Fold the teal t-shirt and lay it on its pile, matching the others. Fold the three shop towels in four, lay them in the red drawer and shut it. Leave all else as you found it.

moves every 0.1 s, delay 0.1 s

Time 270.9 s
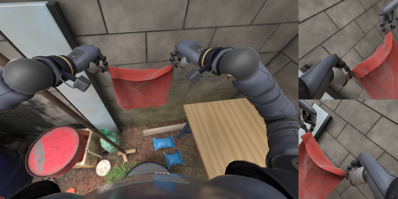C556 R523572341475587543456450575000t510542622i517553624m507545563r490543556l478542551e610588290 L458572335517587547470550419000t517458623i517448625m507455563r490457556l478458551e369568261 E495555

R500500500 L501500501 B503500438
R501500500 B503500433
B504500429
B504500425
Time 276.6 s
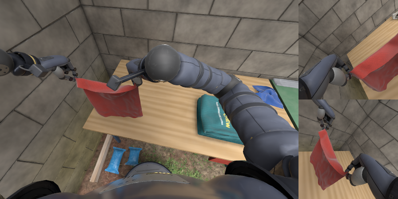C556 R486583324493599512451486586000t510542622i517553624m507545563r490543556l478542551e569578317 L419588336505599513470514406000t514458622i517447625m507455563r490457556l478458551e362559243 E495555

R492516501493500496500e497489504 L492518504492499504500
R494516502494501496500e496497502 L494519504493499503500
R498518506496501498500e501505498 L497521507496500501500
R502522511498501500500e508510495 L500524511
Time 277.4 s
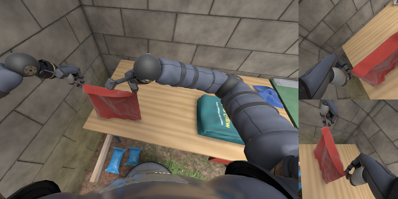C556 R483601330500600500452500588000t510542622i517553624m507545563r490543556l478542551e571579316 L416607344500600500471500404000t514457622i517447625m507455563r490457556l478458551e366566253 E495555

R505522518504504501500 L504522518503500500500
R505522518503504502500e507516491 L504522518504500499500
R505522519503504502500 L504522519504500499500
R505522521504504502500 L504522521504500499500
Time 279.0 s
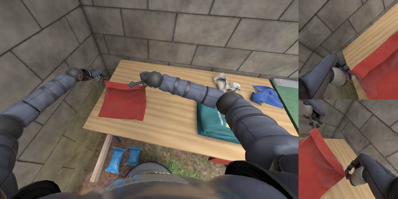C556 R492634369495599516469483594000t510542622i517553624m507545563r490543556l478542551e577593308 L424640383505599516471517406000t514458622i517447625m507455563r490457556l478458551e387586278 E495555

R501501505 L501501505
R500500501
hold
hold
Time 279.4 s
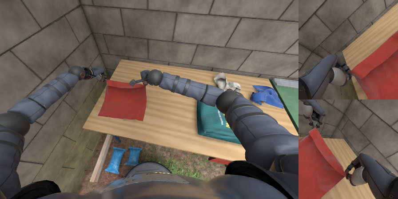C556 R492634372495599516469483594000t510542622i517553624m507545563r490543556l478542551e577592308 L424641386505599516471517406000t514458622i517447625m507455563r490457556l478458551e389587281 E495555

R500503497 L499501496
R499506494498500500500 L497502490499500500500
R497509489497500499500 L495504484497500501500
R496511486497500499500 L494506481496500501500
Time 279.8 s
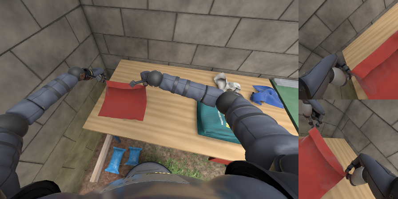C556 R492636371495599515469484594000t510542622i517553624m507545563r490543556l478542551e577593308 L424641384505599516471516406000t514458622i517447625m507455563r490457556l478458551e388587279 E495555

R496513485496500499500 L495507480496500501500
R496513485496500498500 L495507480496500501500
R496513484497500498500 L496508480496500501500
R496513484497501499500 L495509480497500501500e491497490
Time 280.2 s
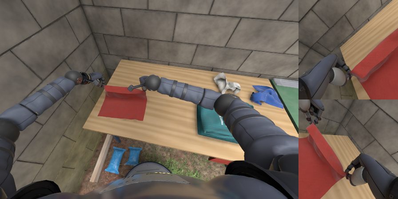C556 R491641364497599510469490595000t510542622i517553624m507545563r490543556l478542551e576595307 L421644376503599510471510405000t514458622i517447625m507455563r490457556l478458551e384587274 E495555

R497513483497501499500 L495510481497500501500
R497512483497501499500 L496511481497500500500
R497513482497501499500 L497512481496500501500
R497513482497501499500 L497512482496500501500
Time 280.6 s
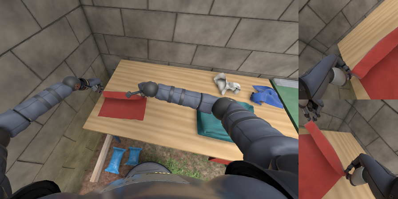C556 R489647357499600505470494595000t510542622i517553624m507545563r490543556l478542551e574599305 L419649367502600506471506405000t514457622i517447625m507455563r490457556l478458551e380586269 E495555

R498513483497501499500e498505496 L497513482497500501500
R498514483497502499500e498505497 L497513482497500501500
R497513483496502499500 L497513482496500501500
R497514483494502499500 L497512482495500501500
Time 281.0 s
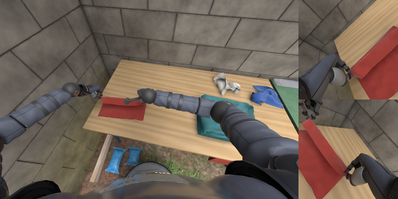C556 R488653349500600501472499596000t510542622i517553624m507545563r490543556l478542551e573602303 L418654359500600501471501404000t514457622i517447625m507455563r490457556l478458551e378587265 E495555

R497514484494502499500 L498512483494500502500
R498514484494502498500 L497512483494500502500
R498513485495502498500 L497511485495500502500
R498512487495502499500 L498510487495500501500
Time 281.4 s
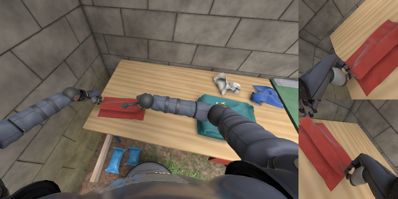C556 R487659341502600492475508596000t510542622i517553624m507545563r490543556l478542551e571605301 L417660351498600492471492405000t514457622i517447625m507455563r490457556l478458551e377587262 E495555

R498509491496501499500 L499508490496500501500
R499505494498501499500 L499505493497500501500
R500503497 L500502497
hold
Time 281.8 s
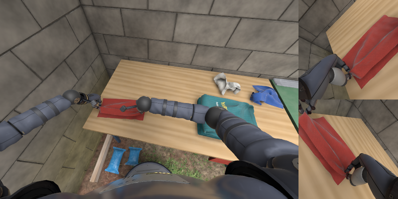C556 R486663337504599487477514596000t510542622i517553624m507545563r490543556l478542551e569607299 L416663346496599487471486405000t514457622i517447625m507455563r490457556l478458551e376587261 E495555

hold
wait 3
L501500501
hold
hold
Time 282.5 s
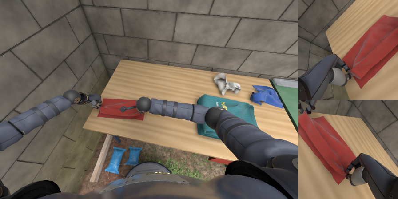C556 R486663337504599487477514596000t510542622i517553624m507545563r490543556l478542551e569607299 L416663346496599486471486405000t514457622i517447625m507455563r490457556l478458551e376587262 E495555

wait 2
R500501499499500500500
R500502498 L500501499499500500500
R500504497 L500503499498500501500
R499505496499500500500 L500503499497500501500
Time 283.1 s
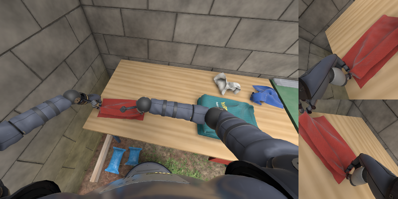C556 R486664336503599486477515596000t510542622i517553624m507545563r490543556l478542551e569607299 L416664346496599485471485405000t514457622i517447625m507455563r490457556l478458551e377587262 E495555

R499506496 L499503499497500501500
R500506496 L499503500497500501500
R500505496499500500500 L500503500497500501500
R500505496 L500503499497500501500
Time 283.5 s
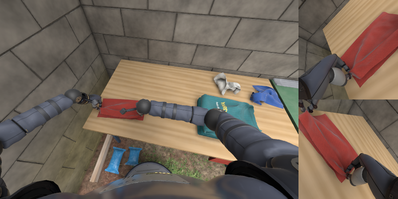C556 R486667334503599485477515596000t510542622i517553624m507545563r490543556l478542551e569608298 L416665345494598481471480406000t514457622i517447625m507455563r490457556l478458551e378588263 E495555

R499505497499500499500 L499503499498500501500
R499505497 L499503499498500501500
R500503497499500500500
R500502498 L500501500499500500500
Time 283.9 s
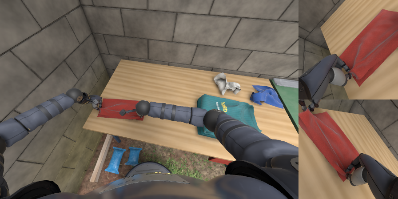C556 R486669333504599483477517596000t510542622i517553624m507545563r490543556l478542551e568609297 L415667345493597478472477407000t514457622i517447625m507455563r490457556l478458551e379588265 E495555

L500501500499500500500
hold
hold
hold
R501500499501500500500 L500500499501500500500
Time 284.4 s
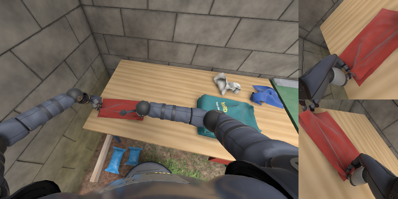C556 R485669333504598483477517596000t510542622i517553624m507545563r490543556l478542551e568609297 L415667345493597477472476407000t514457622i517447625m507455563r490457556l478458551e379589265 E495555

R501501499502500500500 L499501498
R501501499503500501500 L499503497502500499500
R501500499504500501500 L498503497503500499500
R501500499504500501500 L498503497503500499500
